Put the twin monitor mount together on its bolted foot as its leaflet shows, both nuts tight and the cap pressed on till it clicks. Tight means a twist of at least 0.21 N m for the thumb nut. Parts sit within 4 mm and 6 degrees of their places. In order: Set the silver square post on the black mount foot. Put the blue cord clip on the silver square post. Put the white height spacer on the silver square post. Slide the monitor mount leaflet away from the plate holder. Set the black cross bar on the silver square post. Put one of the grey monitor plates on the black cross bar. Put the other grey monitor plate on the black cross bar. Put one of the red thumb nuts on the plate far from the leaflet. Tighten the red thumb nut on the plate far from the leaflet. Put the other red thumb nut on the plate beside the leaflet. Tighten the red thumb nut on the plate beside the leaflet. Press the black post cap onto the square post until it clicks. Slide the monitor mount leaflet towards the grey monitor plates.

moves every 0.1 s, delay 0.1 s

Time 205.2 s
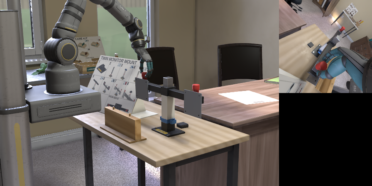C513 R505572670488598517559521422036t513515604i520563605m506563605e445480634

R501499501500437500500
R501499501500440500500
R501499500500444499500
R501499501500449499500
R501500501500453499500
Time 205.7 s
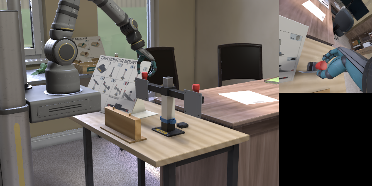C513 R505572671479598499598521505035t513515604i520563605m506563605e439476625

R501500500500455500500
R501500500500456500500
R501500500500454499500
R500500501499451499500e519504489
R499500501499446500500
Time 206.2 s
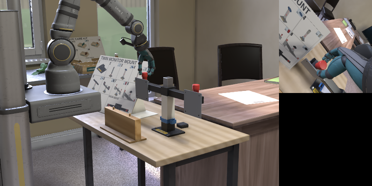C513 R505572670486598486569520569035t513515604i520563605m506563605e442476621

R499500501500442500500
R499500500500439500500
R499500500500437500500
R499500499500436500500
R499501499500436500500
